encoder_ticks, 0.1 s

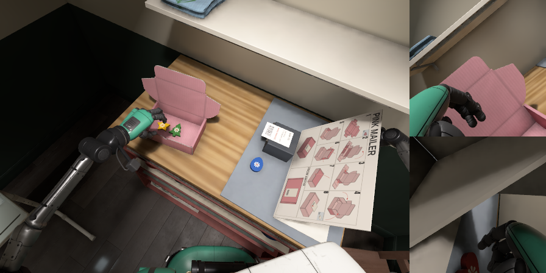R joints 104 65 -107 60 125 -45 -73, 638 -488 888, 26 -23 -94, 67 74 0, 52, tips 15 1 124, 15 92 126, 6 43 74, -10 40 66, -21 39 59. L joints 60 86 -45 115 106 -28 -17, 553 265 1042, 43 -31 -85, -69 49 -53, 36, tips 15 -21 124, 24 -72 125, 6 -73 125, -10 -40 66, -21 -39 60. Torso joints 210. Base. Camera 177 134 1640, 50 -4 -87, 2 -100 6
3232,2783,836,2736,3465,1531,1219,52,15,1,124,15,92,126,6,43,74,-10,40,66,-21,39,59,2736,3031,1535,3351,3259,1726,1851,36,15,-21,124,24,-72,125,6,-73,125,-10,-40,66,-21,-39,60,210,0,0,2048

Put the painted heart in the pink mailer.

3221,2777,839,2728,3469,1539,1216,52,15,1,125,15,93,126,6,44,74,-10,40,67,-21,39,60,2736,3032,1535,3352,3260,1726,1851,37,15,-21,124,24,-72,126,6,-72,125,-10,-41,66,-21,-39,60,210,0,0,2048
